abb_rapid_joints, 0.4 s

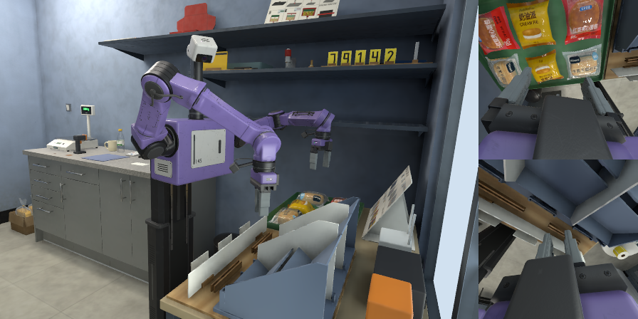R joints 140 21 34 103 -25 -68 8, 495 -147 1055, 0 0 -100, 82 -58 0, 24. L joints 157 74 31 108 -37 -113 53, 440 400 1112, -1 0 -100, -17 -99 0, 94. Torso joints 811. Base. Camera 964 -866 1359, -61 78 -17, 78 62 3
T_ROB_R: MoveAbsJ [140.1,21.1,33.6,102.8,-25.1,-67.9,7.5], vmax, fine, tool0;
T_ROB_R: g_MoveTo 24.1;
T_ROB_L: MoveAbsJ [157.0,74.2,30.6,108.5,-36.7,-112.7,53.2], vmax, fine, tool0;
T_ROB_L: g_MoveTo 94.0;
Set_torso [811.1];
Set_base [0.0,0.0,0.0];

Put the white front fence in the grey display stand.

T_ROB_R: MoveAbsJ [139.6,24.9,36.0,115.6,-36.3,-62.2,-3.0], vmax, fine, tool0;
T_ROB_L: MoveAbsJ [156.9,74.2,30.6,108.5,-36.8,-112.6,53.1], vmax, fine, tool0;
Set_base [0.1,0.0,0.0];
